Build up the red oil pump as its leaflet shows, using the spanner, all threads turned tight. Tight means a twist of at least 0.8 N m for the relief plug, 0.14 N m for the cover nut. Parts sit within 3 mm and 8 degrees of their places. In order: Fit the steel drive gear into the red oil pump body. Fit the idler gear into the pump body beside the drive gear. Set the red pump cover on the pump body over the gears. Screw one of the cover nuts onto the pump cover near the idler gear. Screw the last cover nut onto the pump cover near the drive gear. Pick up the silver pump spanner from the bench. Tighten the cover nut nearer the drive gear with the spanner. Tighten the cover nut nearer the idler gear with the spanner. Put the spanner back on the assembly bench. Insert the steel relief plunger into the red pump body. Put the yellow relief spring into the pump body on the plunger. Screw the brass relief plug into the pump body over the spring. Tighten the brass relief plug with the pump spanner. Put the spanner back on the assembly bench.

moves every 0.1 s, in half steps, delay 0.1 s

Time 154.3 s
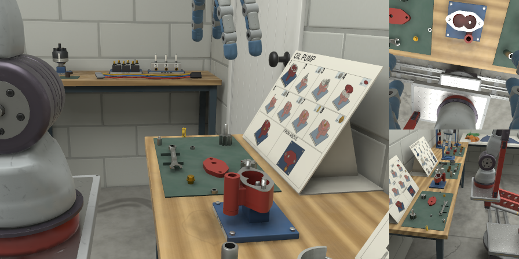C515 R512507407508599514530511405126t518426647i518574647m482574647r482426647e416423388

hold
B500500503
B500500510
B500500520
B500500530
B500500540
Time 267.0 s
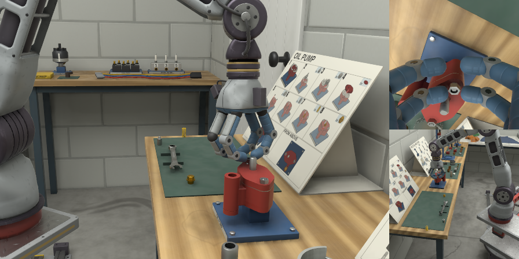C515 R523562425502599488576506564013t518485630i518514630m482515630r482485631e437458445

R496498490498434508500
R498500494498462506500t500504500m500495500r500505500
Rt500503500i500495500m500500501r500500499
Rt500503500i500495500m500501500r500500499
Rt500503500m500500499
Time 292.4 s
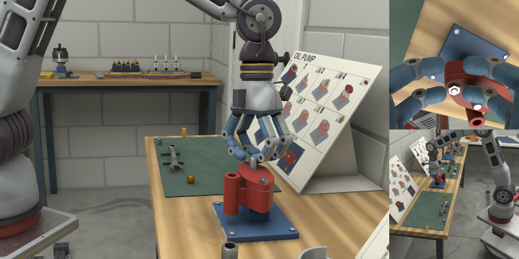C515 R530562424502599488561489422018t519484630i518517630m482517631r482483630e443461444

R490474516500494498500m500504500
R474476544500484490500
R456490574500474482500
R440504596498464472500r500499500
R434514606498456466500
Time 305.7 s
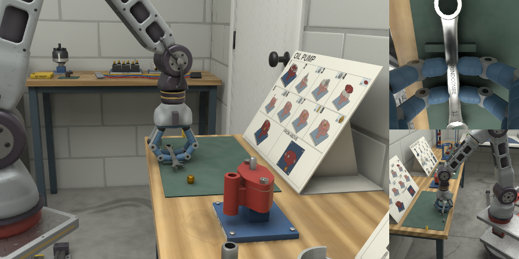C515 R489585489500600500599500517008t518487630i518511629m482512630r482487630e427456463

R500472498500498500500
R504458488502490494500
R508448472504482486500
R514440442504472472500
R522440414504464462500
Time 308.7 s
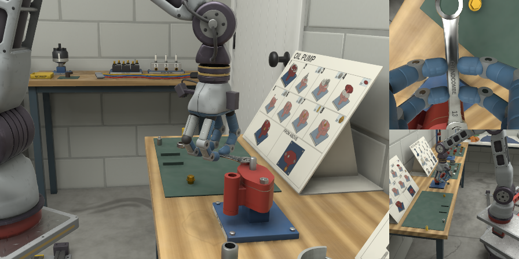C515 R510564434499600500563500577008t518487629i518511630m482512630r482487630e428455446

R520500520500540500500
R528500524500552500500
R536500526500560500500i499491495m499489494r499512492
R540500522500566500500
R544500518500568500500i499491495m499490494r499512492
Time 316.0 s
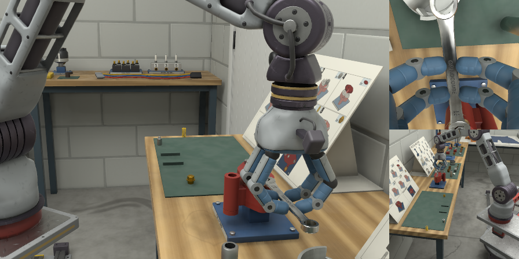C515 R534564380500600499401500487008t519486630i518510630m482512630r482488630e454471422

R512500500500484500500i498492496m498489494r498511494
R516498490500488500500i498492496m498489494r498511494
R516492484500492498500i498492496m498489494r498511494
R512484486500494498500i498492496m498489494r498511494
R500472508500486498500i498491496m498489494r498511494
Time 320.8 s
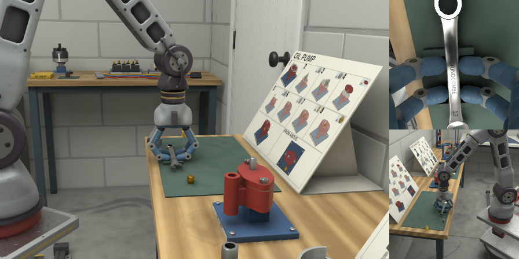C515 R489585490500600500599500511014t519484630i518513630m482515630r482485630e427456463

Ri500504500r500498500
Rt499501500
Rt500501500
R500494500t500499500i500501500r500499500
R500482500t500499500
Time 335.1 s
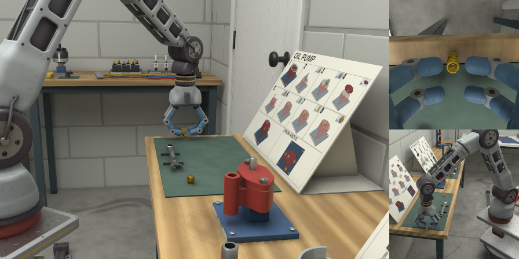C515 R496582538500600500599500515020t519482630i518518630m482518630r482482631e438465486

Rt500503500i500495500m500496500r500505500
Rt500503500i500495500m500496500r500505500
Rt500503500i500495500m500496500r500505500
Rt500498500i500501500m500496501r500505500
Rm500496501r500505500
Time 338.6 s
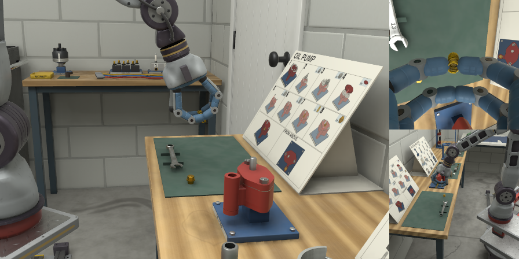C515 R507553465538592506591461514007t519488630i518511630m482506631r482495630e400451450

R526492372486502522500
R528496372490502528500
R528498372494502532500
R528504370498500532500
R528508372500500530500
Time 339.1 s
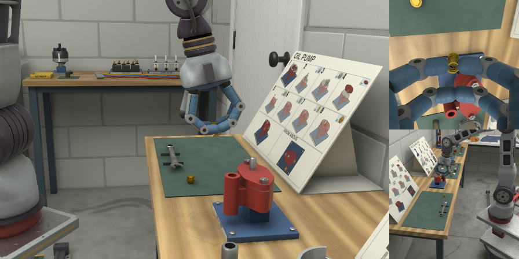C515 R513551431519598498597481515007t519488630i518511630m482506631r482495630e415452447

R524514384500500524500
R520518400502500516500
R514522428502500508500
R510522454500500504500
R506514478
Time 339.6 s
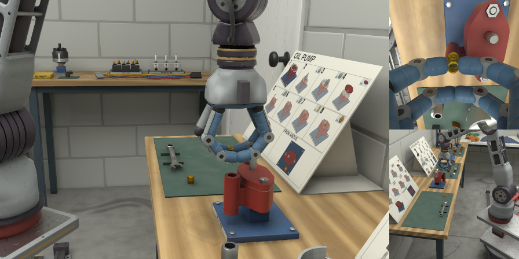C515 R517555402501600501599499515007t519488630i518511630m482506631r482495630e435458435

hold
hold
hold
hold
R498502502
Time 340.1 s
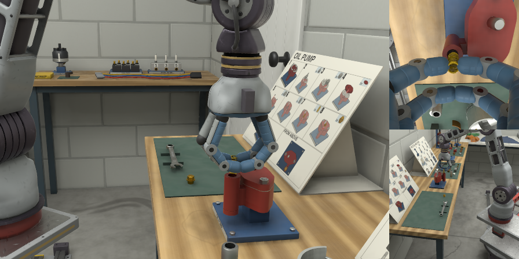C515 R518556399500600500599500515007t519488630i518511630m482506631r482495630e437459434

R498504502
R500504502
R500504500
R500504500
R500506500
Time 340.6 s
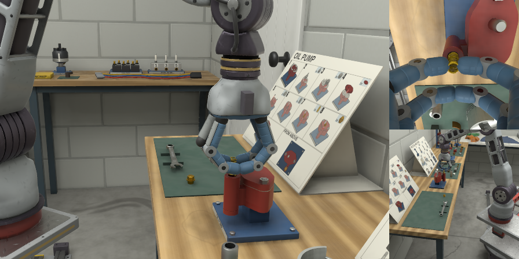C515 R518558400500600500599500515007t519488630i518511630m482506631r482495630e437459434

R500506500
R500504500
R500504500
R500506500
R500508500
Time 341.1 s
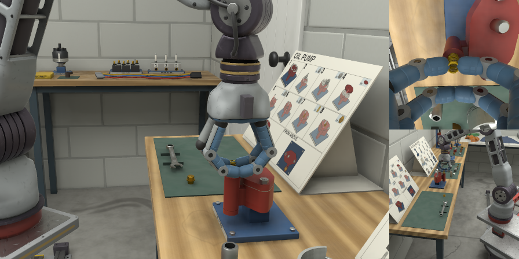C515 R518559400500600500599500515007t519488630i518511630m482506631r482495630e437460434

R500510500
R500512500
R500510500
R500506500
hold
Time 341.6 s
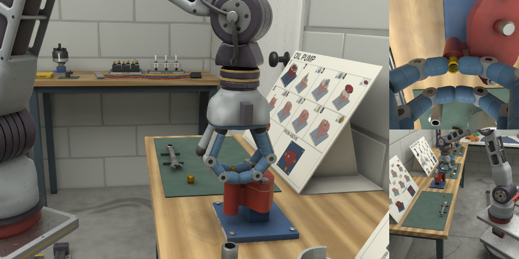C515 R518561400500600500599500515007t519488630i518511630m482506631r482495630e438460433

hold
Rt500505497i500494497m500492496r500508496
Rt500502499i500497499m500497498r500503498
Rt500499500i500499500m500499500r500499500
Ri500501500m500501500
Rt500499500
Ri500501499m500501499r500499499
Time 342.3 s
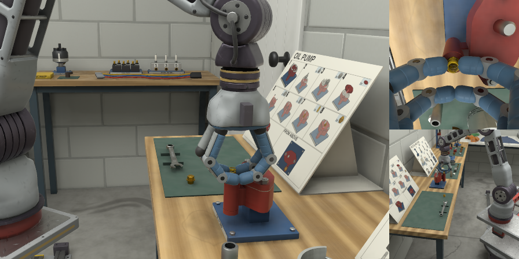C515 R518562400500600500599500515010t519487631i518512631m482507631r482493631e438460433

Rt500498499i500502499m500502499r500498499
Rt500494500i500506500m500507500r500493500
Rt500493500i500507500m500510500r500489500
Rt500496500i500505500
Rt500500501i500501500
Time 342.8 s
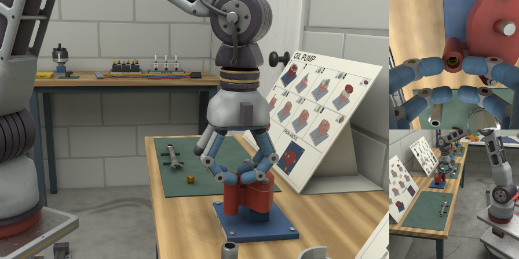C515 R518562400500600500599500515022t519481630i518518630m482515631r482486630e438460433

Rt500502500
hold
R500488502
R498472508500498498500
R488472534496490490500t500499500
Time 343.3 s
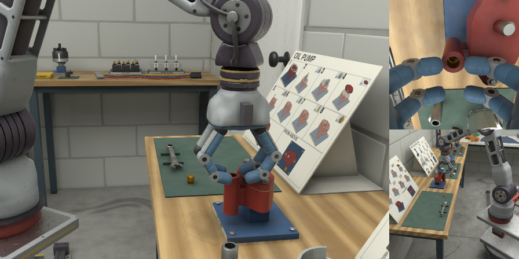C515 R518561400500600500599500515020t519482630i518518630m482518630r482482630e438460434

R478484568492482482500
R470504594490474476500
R466524608492466474500
R466536614496462488500
R468542612500462508500
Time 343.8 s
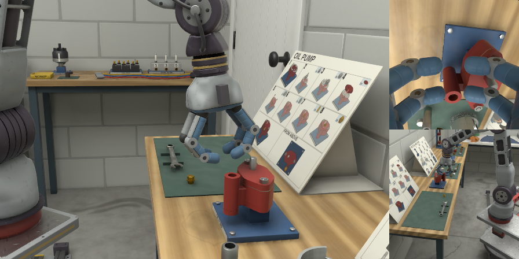C515 R512560422519598495591484538021t519481630i518518630m482518630r482482630e419453446

R472546600502468522500
R478544586504474528500
R484538566504484524500
R488528546502492514500
R494514524
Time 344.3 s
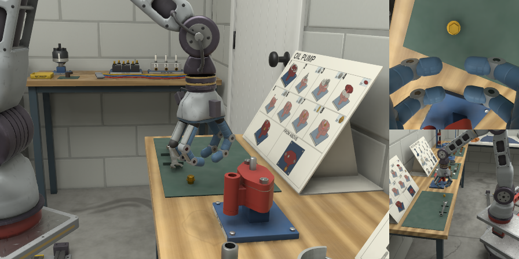C515 R505571445501600499581499558021t519481630i518518630m482518630r482482630e427455449

hold
R500500500
hold
Rt500501500m500499500r500501500
R496506500500504500500t500502499i500498499m500497499r500502499
R490512502500512500500t500501500i500500501m500499500r500500501
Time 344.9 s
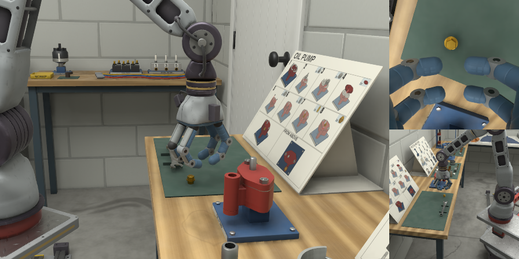C515 R505572447500600500581500559021t519481630i518518630m482518630r482482630e427455449

R486520504500522500500i500499500
R488524504500528500500i500500501r500500501
R492526502500528500500
R494524500502524500500
R498524500502514500500
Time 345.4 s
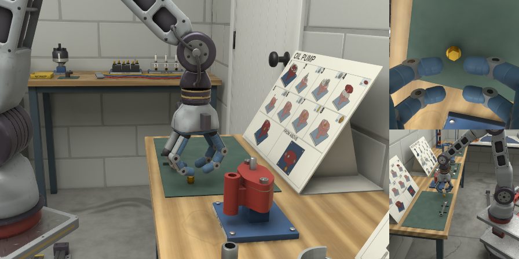C515 R502578448500600500592500540019t519482630i518518631m482517630r482483631e429455449

R500524500500506500500
R500516500
R500506500
hold
Rt500501500i500499500m500499500r500501500
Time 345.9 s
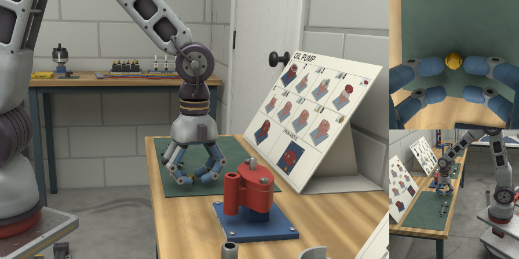C515 R502582448500600500593500536019t519482630i518518631m482517630r482483631e431456449

Rt500505500i500495500m500496500r500505500
Rm500495500
Rt500504500i500495500m500495500r500505500
Rt500503500i500495499m500495500r500506499
Rt500503500i500495500m500495500r500505500
Rt500498500i500499500m500495500r500505500
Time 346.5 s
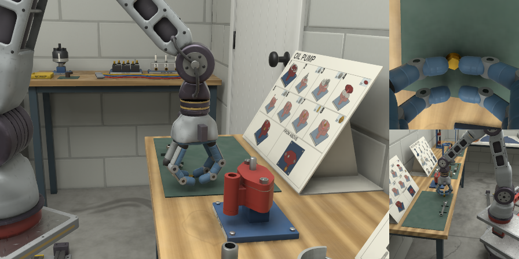C515 R502582448500600500593500536009t519487630i518512631m482512630r482488631e431456449

Rm500495500r500505500
Rt500500499i500498499m500499500r500501500
Rt500504499i500495498m500497498r500503498
Rt500505498i500494497m500496497r500504496
Ri500493497r500505497
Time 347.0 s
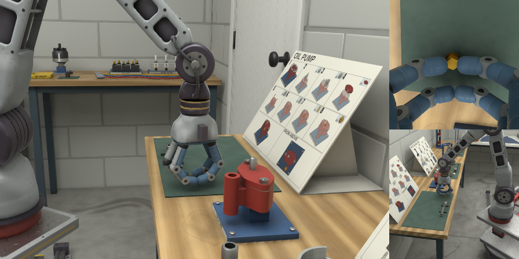C515 R502582448500600500593500536008t519487630i518511631m482507630r482493631e431456449

Rt500505498i500492496m500495497r500505497
Ri500491496m500494497r500506497
Rt500506497i500490495r500507496
Rt500507496m500493496
Ri500489494r500508496
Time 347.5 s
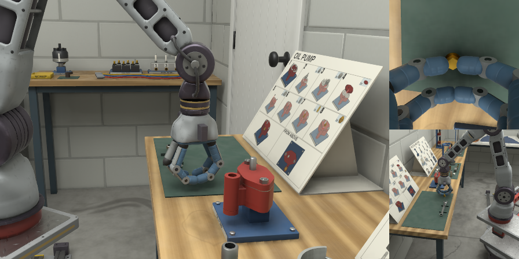C515 R502582448500600500593500536007t519488631i518511631m482506629r482494629e431456449

hold
R500492500
R500480500500498500500
R502462494500492496500
R504450484498486490500
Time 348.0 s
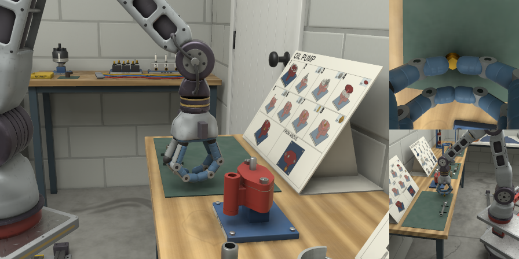C515 R502580448500600500593500536007t519488631i518511631m482506629r482494630e430456449

R514440462496476480500
R524434440492464472500
R534436418488454476500
R540444404486450486500
R546456396488450504500
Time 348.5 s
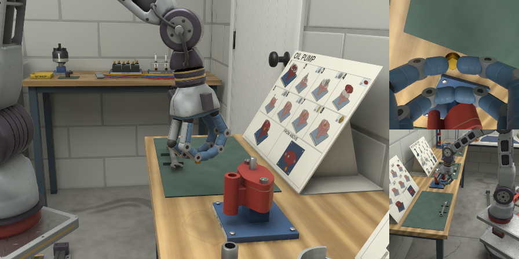C515 R507564435518598497579487561007t519488631i518511631m482506629r482494630e416452448

R548464394490450518500
R546476402496458526500
R542486412502468526500
R532498434502480520500
R520506454500490510500
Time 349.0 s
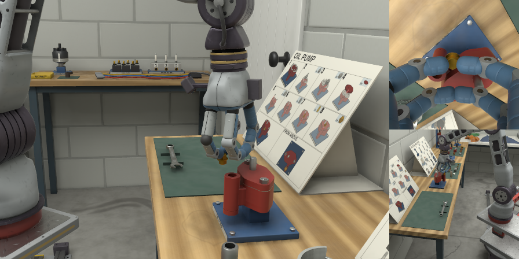C515 R519556406503600500547499588007t519488631i518511631m482506629r482494630e436459436

R510508476500496504500
R504504492
hold
hold
hold
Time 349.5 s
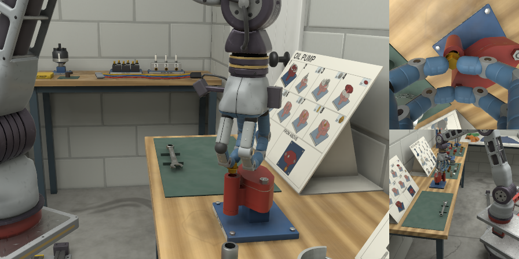C515 R521557402499600500544500590007t519488631i518511631m482506629r482494630e439460434

R502502502
R502504502
R502506500
R500508500
R500508500
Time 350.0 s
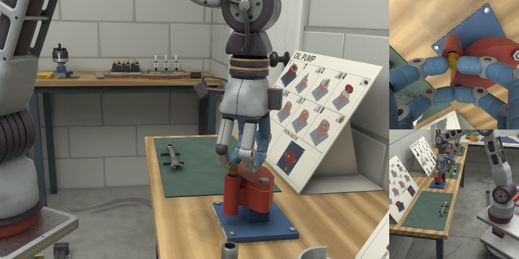C515 R522558402500600500545500590007t519488631i518511631m482506629r482494630e439460434

hold
R500502500
R500502500
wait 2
R496502496500532500500
R494502492500568500500
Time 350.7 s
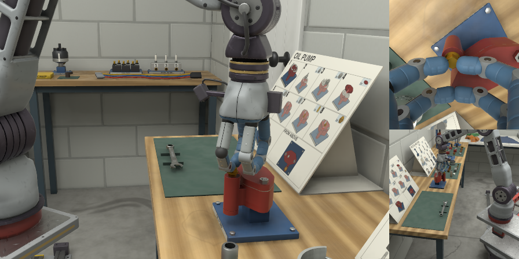C515 R521559402500600500545500590007t519487631i518510631m482506629r482494630e440461434

R490502490500596500500
R486502490500610500500
R484502492500616500500
R482502496500618500500
R482502500500620500500
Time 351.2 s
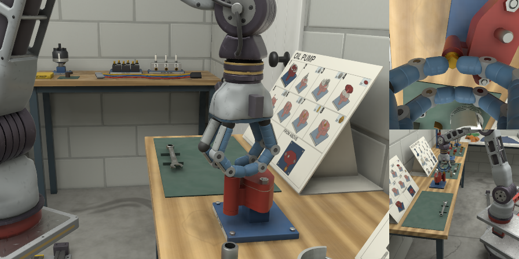C515 R519559400500600500597500525007t519487631i518510631m482506629r482494630e438460434

R482502504500620500500
R484502508500618500500
R486502512500618500500
R488502516500618500500
R492502518500618500500
